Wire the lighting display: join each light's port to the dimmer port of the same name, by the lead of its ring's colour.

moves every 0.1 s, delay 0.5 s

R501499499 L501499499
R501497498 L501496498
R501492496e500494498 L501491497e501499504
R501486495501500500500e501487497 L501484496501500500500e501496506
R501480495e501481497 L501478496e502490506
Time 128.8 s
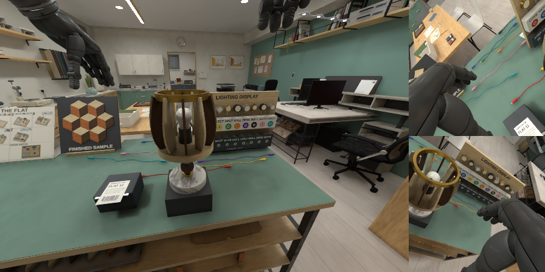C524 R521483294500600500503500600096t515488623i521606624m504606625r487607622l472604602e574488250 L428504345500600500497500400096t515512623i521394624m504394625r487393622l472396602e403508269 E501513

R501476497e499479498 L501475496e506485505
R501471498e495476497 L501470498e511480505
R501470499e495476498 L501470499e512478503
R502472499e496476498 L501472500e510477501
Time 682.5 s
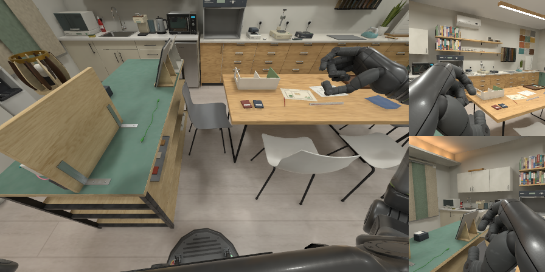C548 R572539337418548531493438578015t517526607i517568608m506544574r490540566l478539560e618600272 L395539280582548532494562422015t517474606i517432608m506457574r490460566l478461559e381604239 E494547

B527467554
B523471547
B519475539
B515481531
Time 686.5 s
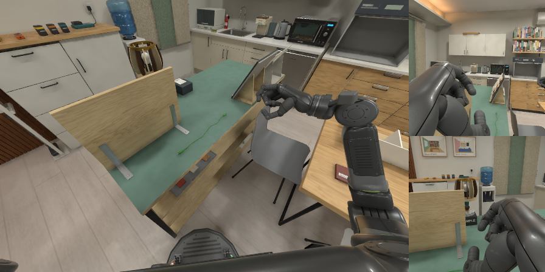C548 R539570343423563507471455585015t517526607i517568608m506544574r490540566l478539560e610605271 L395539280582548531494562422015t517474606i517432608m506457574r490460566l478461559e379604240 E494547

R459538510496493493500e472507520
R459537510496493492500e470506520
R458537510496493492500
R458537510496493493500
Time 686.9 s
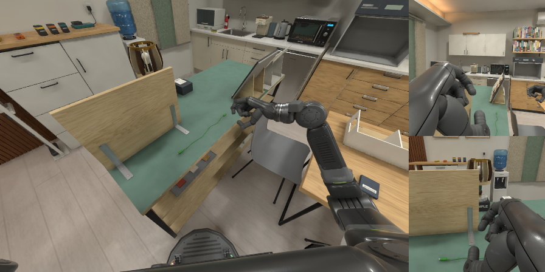C548 R522585347428570495460465584015t517526607i517568608m506544574r490540566l478539560e601609279 L395539280582548531494562422015t517474606i517432608m506457574r490460566l478461559e379604240 E494547

R458539510497492492500
R459538510497492492500
R459537510497493492500
R459539510497493492500
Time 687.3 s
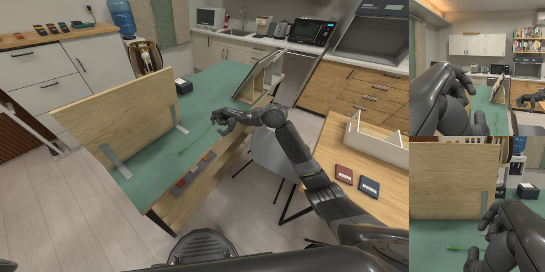C548 R506601350437576483448475582015t517526607i517568608m506544574r490540566l478539560e589611287 L395539280582548531494562422015t517474606i517432608m506457574r490460566l478461559e380603240 E494547

R461540510498492492500
R465543510498492492500
R470544509499492492500
R480538508499494493500
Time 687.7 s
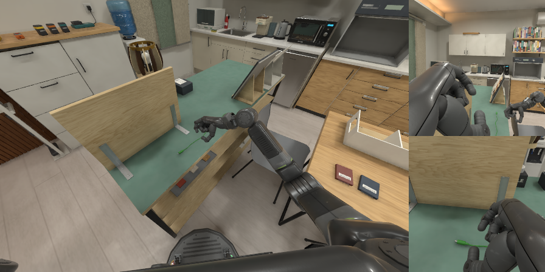C548 R490616354448581473437485576015t517526607i517568608m506544574r490540566l478539560e575611295 L395539280582548531494562422015t517474606i517432608m506457574r490460566l478461559e380604240 E494547

R489528506500496495500
R497515503
hold
hold
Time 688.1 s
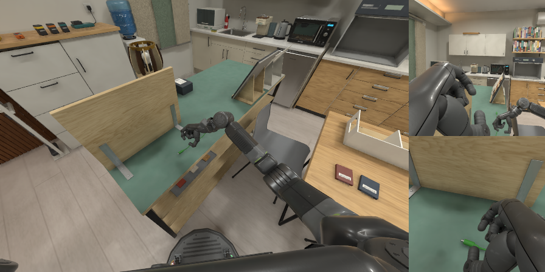C548 R475633358460585464428495569015t517526607i517568608m506544574r490540566l478539560e559608301 L395539280582548531494562422015t517474606i517432608m506457574r490460566l478461559e380604240 E494547

R501499499
hold
hold
hold
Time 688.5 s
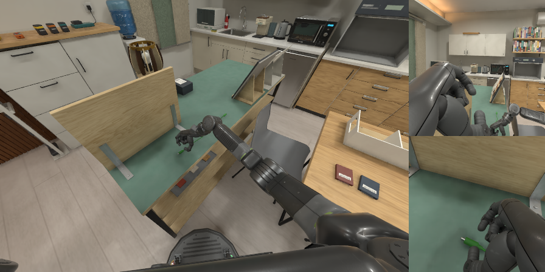C548 R471643359468587462424500565015t517526607i517568608m506544574r490540566l478539560e554607302 L395539280582548531494562422015t517474606i517432608m506457574r490460566l478461559e380604240 E494547

hold
R502498499
hold
hold
hold
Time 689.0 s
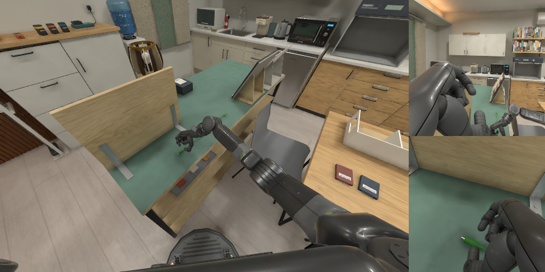C548 R471643359467587462424500565015t517526607i517568608m506544574r490540566l478539560e554607302 L395539280582548531494562422015t517474606i517432608m506457574r490460566l478461559e380604240 E494547

R498505500500503500500
R496512501500507500500
R495518501500510500500
R495520501500510500500
R497517500500506500500
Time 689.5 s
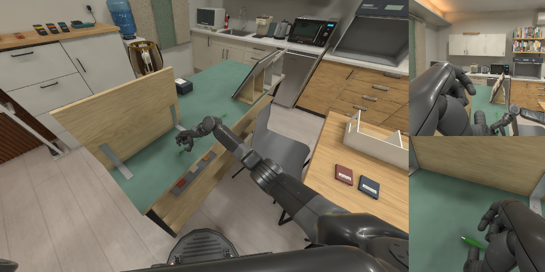C548 R471643359467587462424500565015t517526607i517568608m506544574r490540566l478539560e554607302 L395539280582548531494562422015t517474606i517432608m506457574r490460566l478461559e380604240 E494547

R499512500
R501506500500501500500
hold
hold
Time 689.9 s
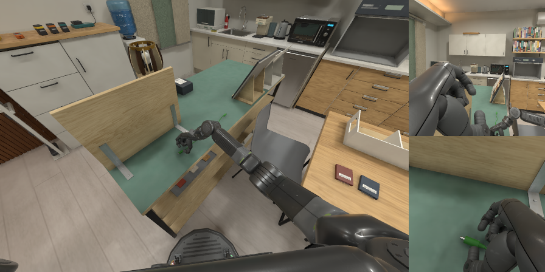C548 R469649360464587466432500573015t517526607i517568608m506544574r490540566l478539560e553610299 L395539280582548531494562422015t517474606i517432608m506457574r490460566l478461559e380604240 E494547

Rt500502500i500497500
Rt500505500i501495500
hold
Ri501495500
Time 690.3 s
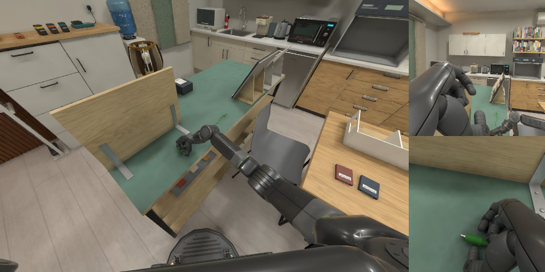C548 R468653360463587467434500575015t517526606i517568608m506544574r490540566l478539560e552611298 L395539280582548531494562422015t517474606i517432608m506457574r490460566l478461559e380604240 E494547

Ri500495500
Ri500495500
Rt499502500i500495500
Rt500503500i501495500
Rt500504500i501495500
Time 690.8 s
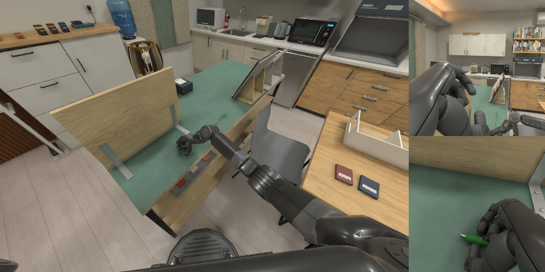C548 R468653360463587467434500575009t518530606i518563608m506544574r490540566l478539560e552611298 L395539280582548531494562422015t517474606i517432608m506457574r490460566l478461559e380604240 E494547

Rt500501500i500499500
Rt501509495i502492494m500500499r500500499l500501499
Rt502518489i504483488m500500497r500500497l501500497
Rt502520488i504482487
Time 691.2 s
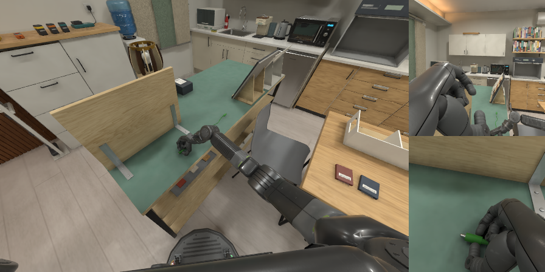C548 R468653360463587467434500575004t518532606i518558608m507544574r490540566l478539560e552611298 L395539280582548531494562422015t517474606i517432608m506457574r490460566l478461559e380604240 E494547

Rt501516492i502485491m500500497r500500497l501501497
Rt501511495i502489494m500500497r500500497l501501497
Rm500500497
Rt501511494m500500497r500500497l500500498
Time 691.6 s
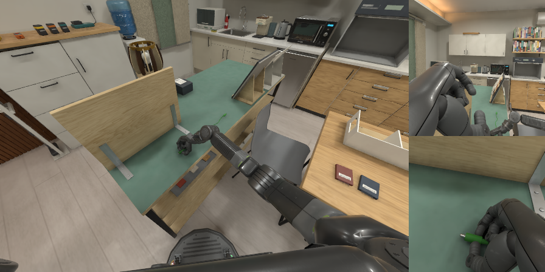C548 R468653360463587467434501575001t518534606i519556607m507544573r490540565l478539559e552611298 L395539280582548531494562422015t517474606i517432608m506457574r490460566l478461559e380604240 E494547

Rt501512493i500487493m500500497r500501497l500500498
hold
Rm500500497r500501497l500501498
hold
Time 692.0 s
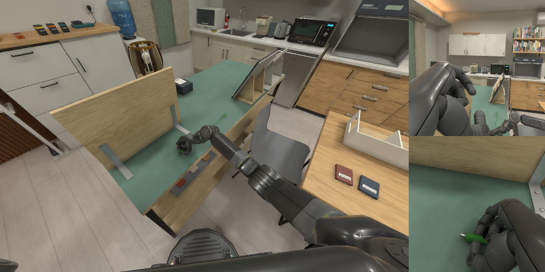C548 R468653360463587467434500575001t518534606i521556608m507544569r490540561l479540555e552611298 L395539280582548531494562422015t517474606i517432608m506457574r490460566l478461559e380604240 E494547

hold
Rm500501498r499501499l500501499
hold
R501497500
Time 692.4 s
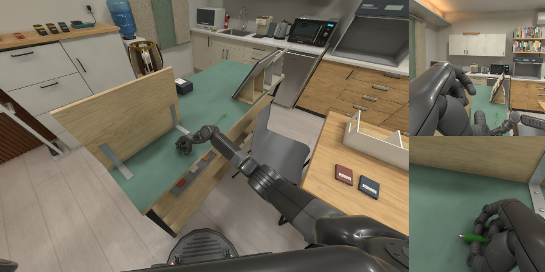C548 R468653360463587467434500575001t517534606i522556608m507544566r490541558l479540553e552611298 L395539280582548531494562422015t517474606i517432608m506457574r490460566l478461559e380604240 E494547

R500487499500499500500
R496476496500498501500
R481475486500497501500
R466481475500497500500
R455490467500497500500
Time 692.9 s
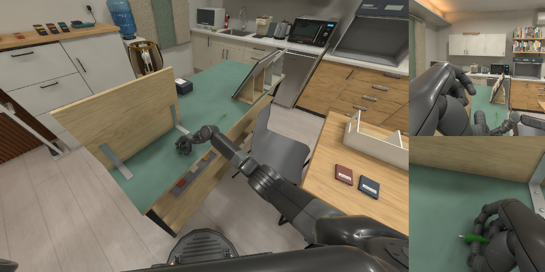C548 R468652360463587467434501575001t517534606i522555608m507545563r490542556l478542551e552611298 L395539280582548531494562422015t517474606i517432608m506457574r490460566l478461559e380604240 E494547

R453496466500497500500e476501496
R452500465500496500500e479495501
R454502466500496500500e482489508
R454504465500496501500e482485510
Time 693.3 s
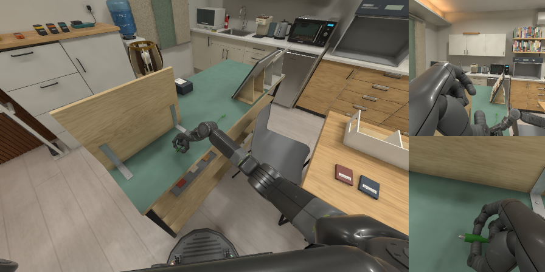C548 R461645355464586465431500573001t517534606i523555608m507545563r490542556l478542551e550610299 L395539280582548531494562422015t517474606i517432608m506457574r490460566l478461559e380604240 E494547

R456505464500497501500t503516491i499486491r500501499e480484509
R459509462500497501500t503518489i499484489e479484507
R464514461500497500500t504520487i501482487e479486504
R474516469t503518489i502483489e482490502
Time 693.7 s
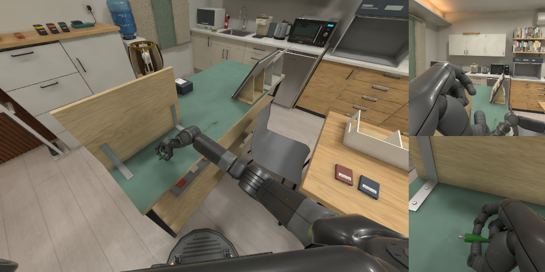C548 R443644342466587464428501569001t517534606i523555608m507545563r490542556l478542551e542609299 L395539280582548531494562422015t517474606i517432608m506457574r490460566l478461559e380604240 E494547

R484513479500498500500t504520488i503481487e486493500
R493507490t504522486i505479485e492497499
Rt503518489i504483488m500501499l500500499e496499499
Rt502514493i503486492r500501499l500501499
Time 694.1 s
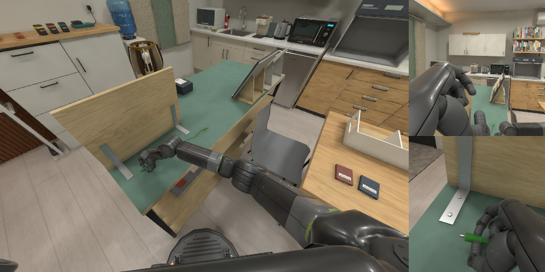C548 R426648327467586462425500566001t517535606i520556608m507545563r490543556l478542551e535603302 L395539280582548531494562422015t517474606i517432608m506457574r490460566l478461559e380604240 E494547

Rt502512494i503488493
hold
Rt501512494
Rt500506497i501494497
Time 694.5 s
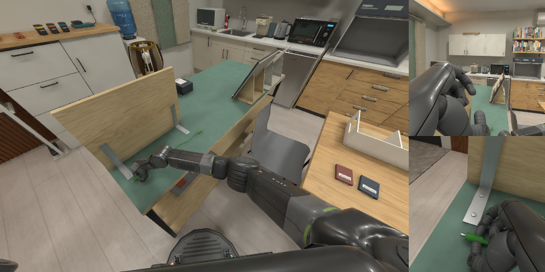C548 R422652322468587462424500565001t517535606i519555608m507545563r490543556l478542551e531601302 L395539280582548531494562422015t517474606i517432608m506457574r490460566l478461559e380604240 E494547

Rt500500499i500499500e499496502
Rt500499500i500501500
Rt500498500i500501500
Rt500498500i500502499
